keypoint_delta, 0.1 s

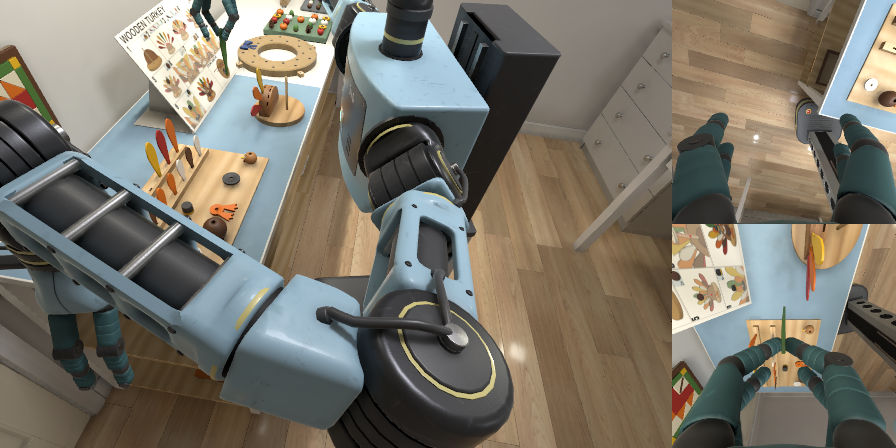R -258 385 938, -4 98 -21, 99 1 -15, 0, tips 18 -8 131, 19 7 131, -19 23 131, -19 -23 131. L -210 395 187, 0 100 0, -11 0 99, 112, tips 19 66 131, 19 -66 131, -19 -66 131, -19 66 131. Base. Camera 1468, 6 75 65, 100 -8 0

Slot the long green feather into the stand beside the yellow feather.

R533487566501501501501501501t500508496i500487493m500499500r500500500 L500500500500500500500500500 B500500500
